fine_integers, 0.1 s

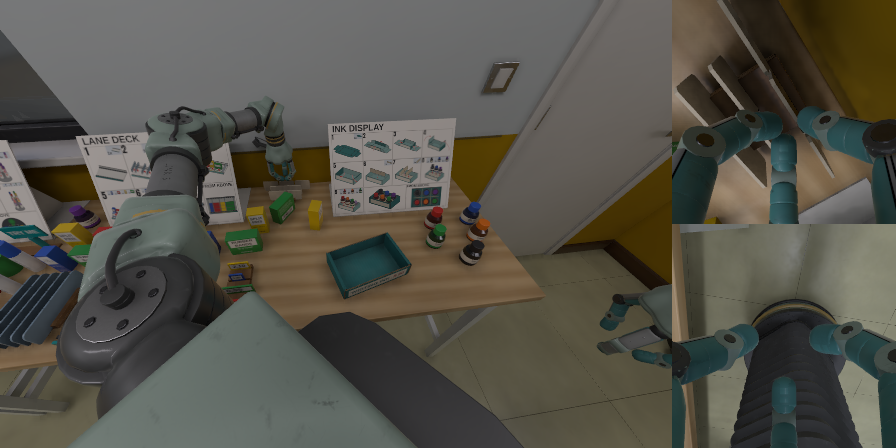R 483 -251 989, 0 0 -100, -90 -44 0, 40, tips 0 -28 147, 24 14 146, -24 14 147. L 503 642 917, 10 9 -99, 73 67 14, 10, tips 0 19 147, 9 -5 147, -8 -5 146. Base. Head 39 47. Camera 87 52 1408, 52 43 -73, 64 -77 0
48288,-25147,98946,-26673,16562,-14,3968,0,-2793,14692,2404,1405,14646,-2402,1389,14654,50275,64198,91683,12310,28221,1968,1004,0,1921,14677,876,-497,14669,-843,-496,14638,0,0,0,6888,8212

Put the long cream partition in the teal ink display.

48281,-25154,98948,-26663,16555,3,3984,0,-2814,14697,2429,1432,14656,-2428,1416,14664,50402,64436,90691,12055,27975,2765,1020,0,1957,14679,869,-482,14670,-849,-520,14623,2,0,-3,6869,8210
